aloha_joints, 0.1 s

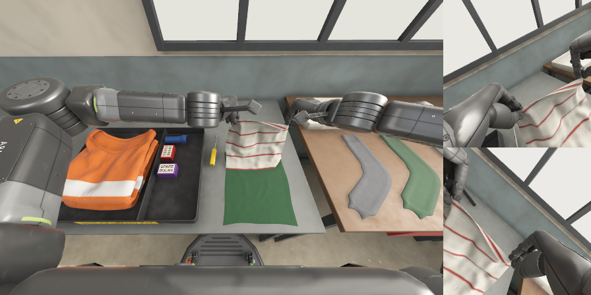R joints 117 68 -117 128 47 -53 69, 479 -246 191, 23 3 -97, 96 14 23, 0, tips 15 42 124, 26 50 126, 5 42 122, -10 43 56, -22 42 51. L joints 95 25 -92 116 40 -71 97, 480 -48 201, 19 -29 -94, -96 14 -24, 0, tips 15 -43 124, 22 -51 126, 4 -47 125, -13 -47 122, -27 -49 109. Torso joints 277. Base. Head 0 50. Camera 95 -2 559, 60 0 -80, 0 -100 0
[1.666, 0.430, -1.613, 2.026, 0.700, -1.245, 1.684, 0.00, 0.015, -0.043, 0.124, 0.022, -0.051, 0.126, 0.004, -0.047, 0.125, -0.013, -0.047, 0.122, -0.027, -0.049, 0.109, 2.037, 1.190, -2.040, 2.231, 0.822, -0.932, 1.199, 0.00, 0.015, 0.042, 0.124, 0.026, 0.050, 0.126, 0.005, 0.042, 0.122, -0.010, 0.043, 0.056, -0.022, 0.042, 0.051, 0.277, 0.000, 0.000, 0.000, 0.002, 0.874]

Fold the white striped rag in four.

[1.653, 0.435, -1.617, 1.978, 0.673, -1.204, 1.653, 0.00, 0.022, -0.087, 0.095, 0.017, -0.022, 0.111, 0.006, -0.034, 0.118, -0.013, -0.047, 0.122, -0.028, -0.049, 0.109, 2.014, 1.151, -2.041, 2.178, 0.783, -0.898, 1.222, 0.01, 0.020, 0.074, 0.107, 0.018, 0.031, 0.117, 0.004, 0.031, 0.115, -0.010, 0.042, 0.056, -0.021, 0.041, 0.051, 0.277, 0.000, 0.000, 0.000, 0.003, 0.874]
